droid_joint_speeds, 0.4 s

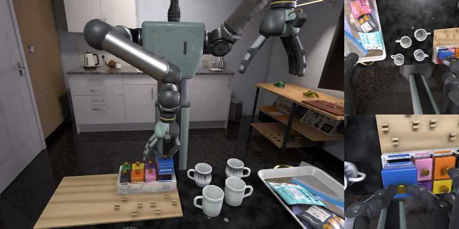R joints 95 6 -116 94 -67 1 -101, 478 -5 901, 3 -5 -100, 17 -98 5, 11, tips 0 -16 144, 23 78 145, 0 13 145, -23 77 145. L joints 144 28 -140 85 -78 47 -139, 567 292 1255, 0 0 -100, 0 -100 0, 126, tips 0 76 145, 23 -74 147, 0 -74 147, -23 -74 147. Torso joints 803. Base. Camera 1136 40 1322, -93 -3 -35, -4 100 2

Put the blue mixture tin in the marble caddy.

[-0.03, -0.01, -0.02, -0.04, 0.02, -0.01, -0.03, 1.00, 0.000, 0.000, 0.000, 0.000, 0.000, 0.000, 0.000, 0.000, 0.000, 0.000, 0.000, 0.000, 0.00, 0.00, 0.00, 0.00, 0.00, 0.00, 0.00, 0.00, 0.000, 0.000, 0.000, 0.000, 0.000, 0.000, 0.000, 0.000, 0.000, 0.000, 0.000, 0.000, 0.000, 0.000, 0.000, 0.000]
